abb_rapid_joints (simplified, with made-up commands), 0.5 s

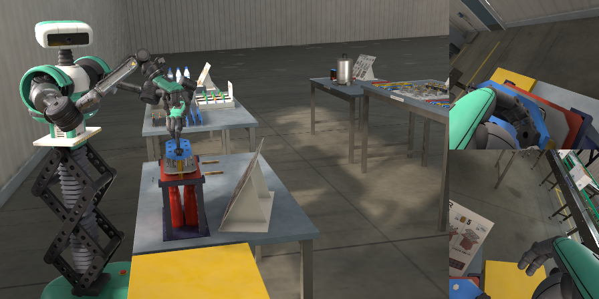R joints 72 51 -43 96 51 -94 40, 567 -301 483, 0 -1 -100, 98 -21 0, 46, tips 15 16 124, 24 78 125, 6 77 125, -10 40 66, -21 39 59. L joints 70 9 -58 67 89 -83 -54, 495 -74 340, 0 0 -100, 23 97 0, 23, tips 17 -27 124, 25 -65 125, 7 -65 125, -10 -43 56, -22 -42 51. Torso joints 357. Base. Camera 1010 -1846 799, -17 95 -28, 99 16 -5
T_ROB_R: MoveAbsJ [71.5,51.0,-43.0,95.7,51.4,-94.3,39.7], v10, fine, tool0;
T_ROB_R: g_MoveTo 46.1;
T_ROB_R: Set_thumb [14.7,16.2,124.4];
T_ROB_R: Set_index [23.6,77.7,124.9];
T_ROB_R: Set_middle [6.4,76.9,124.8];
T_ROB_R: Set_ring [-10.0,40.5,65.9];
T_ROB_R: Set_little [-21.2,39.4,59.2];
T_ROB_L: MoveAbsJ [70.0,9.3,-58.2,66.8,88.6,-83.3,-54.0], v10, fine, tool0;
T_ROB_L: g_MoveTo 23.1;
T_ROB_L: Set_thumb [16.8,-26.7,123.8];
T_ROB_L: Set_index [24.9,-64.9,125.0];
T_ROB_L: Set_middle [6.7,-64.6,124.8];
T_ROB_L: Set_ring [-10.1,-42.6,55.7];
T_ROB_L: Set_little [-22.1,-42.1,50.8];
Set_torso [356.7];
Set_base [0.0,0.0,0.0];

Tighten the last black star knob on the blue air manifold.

T_ROB_R: MoveAbsJ [71.5,51.0,-42.9,95.8,51.4,-94.4,39.7], v10, fine, tool0;
T_ROB_R: g_MoveTo 45.8;
T_ROB_R: Set_thumb [14.3,16.5,124.5];
T_ROB_R: Set_index [23.4,78.3,124.9];
T_ROB_R: Set_middle [6.0,76.9,124.8];
T_ROB_R: Set_ring [-10.0,40.4,65.1];
T_ROB_R: Set_little [-20.9,39.4,59.4];
T_ROB_L: MoveAbsJ [70.0,9.2,-58.3,66.6,88.5,-83.4,-54.3], v10, fine, tool0;
T_ROB_L: g_MoveTo 26.1;
T_ROB_L: Set_thumb [16.7,-25.3,123.9];
T_ROB_L: Set_index [24.7,-67.1,125.2];
T_ROB_L: Set_middle [6.6,-65.7,124.8];
T_ROB_L: Set_ring [-10.2,-42.8,55.3];
T_ROB_L: Set_little [-21.6,-41.8,50.8];
Set_base [-0.1,0.1,0.0];
